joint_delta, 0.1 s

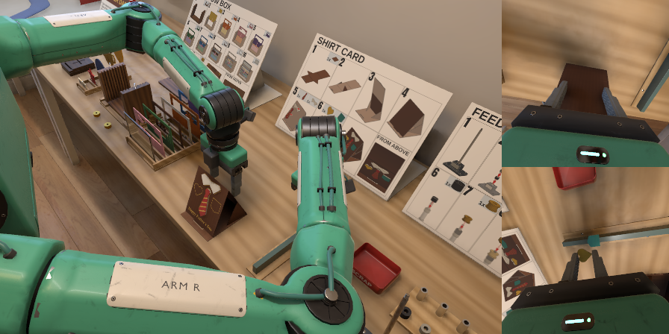R joints 74 27 -83 86 69 -82 -45, 670 -101 88, 15 3 -99, -96 -23 -16, 26. L joints 80 25 -94 107 78 -85 -81, 503 42 91, 0 1 -100, 27 -96 -1, 70. Torso joints 609. Base. Camera 266 -572 751, 33 65 -68, 90 -44 1

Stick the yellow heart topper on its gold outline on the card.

R486567488666418531603499 L500500500499500500499500 B500500500
